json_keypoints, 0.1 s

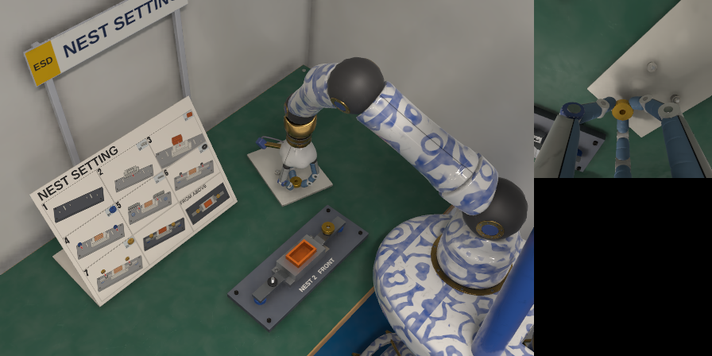R 533 -10 40, 2 0 -100, -1 -100 0, 23, tips 0 -20 146, 17 9 146, -17 10 146. Base. Camera -119 784 1214, 45 -48 -75, -73 -68 0
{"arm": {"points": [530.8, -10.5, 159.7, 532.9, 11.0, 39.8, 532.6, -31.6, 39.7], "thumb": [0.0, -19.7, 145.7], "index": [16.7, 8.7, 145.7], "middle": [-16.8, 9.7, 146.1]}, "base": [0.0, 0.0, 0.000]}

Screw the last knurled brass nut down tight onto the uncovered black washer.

{"arm": {"points": [529.6, -11.1, 161.5, 527.5, 2.3, 41.4, 536.9, -24.1, 41.6], "thumb": [0.0, -5.8, 139.2], "index": [-2.3, 0.7, 135.7], "middle": [3.0, -1.1, 134.8]}, "base": [0.1, -0.1, 0.000]}
